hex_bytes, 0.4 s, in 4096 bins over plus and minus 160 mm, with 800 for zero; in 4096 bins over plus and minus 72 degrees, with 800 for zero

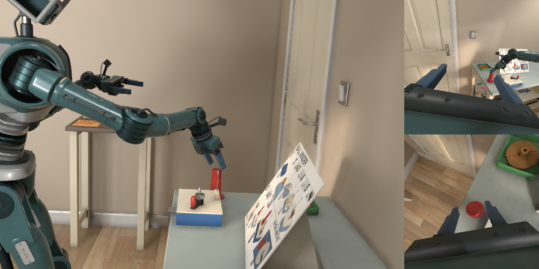R 73 436 1560, 41 85 33, 63 0 -78, 60. L -268 217 1869, 96 7 -28, -28 17 -94, 110. Base. Camera 1363, 1 21 98, 100 -5 0

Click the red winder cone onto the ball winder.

705806A6F800800800748800800800800800800000800800800
